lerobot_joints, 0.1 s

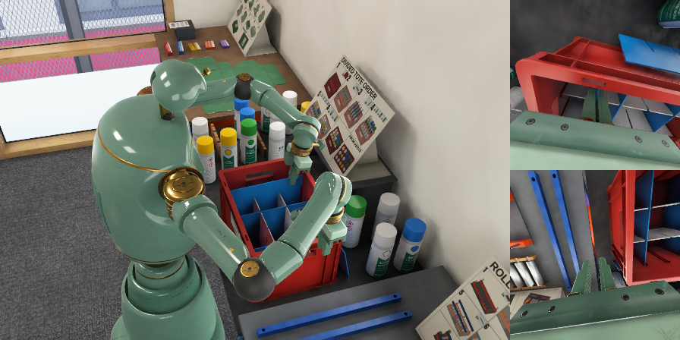R joints 102 80 -77 114 143 -130 79, 414 -405 298, 0 0 -100, -6 100 0, 16. L joints 104 4 -99 75 -107 104 35, 484 -23 201, -19 0 -98, -2 -100 0, 2. Torso joints 270. Base. Camera -37 -1133 1264, 25 73 -64, 95 -32 1
{"right_j1.pos": 101.9, "right_j2.pos": 79.6, "right_j3.pos": -76.6, "right_j4.pos": 114.3, "right_j5.pos": 143.2, "right_j6.pos": -129.7, "right_j7.pos": 79.1, "right_grip.pos": 14, "left_j1.pos": 103.5, "left_j2.pos": 4.3, "left_j3.pos": -98.8, "left_j4.pos": 75.0, "left_j5.pos": -107.2, "left_j6.pos": 104.3, "left_j7.pos": 35.2, "left_grip.pos": 2, "t1.pos": 269.6, "forward.pos": 0.0, "left.pos": 0.0, "turn_left.pos": 0.0}

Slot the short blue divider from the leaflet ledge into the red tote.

{"right_j1.pos": 101.9, "right_j2.pos": 79.7, "right_j3.pos": -76.6, "right_j4.pos": 114.4, "right_j5.pos": 143.2, "right_j6.pos": -129.7, "right_j7.pos": 79.2, "right_grip.pos": 14, "left_j1.pos": 102.5, "left_j2.pos": 5.8, "left_j3.pos": -99.3, "left_j4.pos": 80.4, "left_j5.pos": -111.6, "left_j6.pos": 99.7, "left_j7.pos": 41.5, "left_grip.pos": 0, "t1.pos": 269.6, "forward.pos": 0.2, "left.pos": 0.0, "turn_left.pos": 0.0}
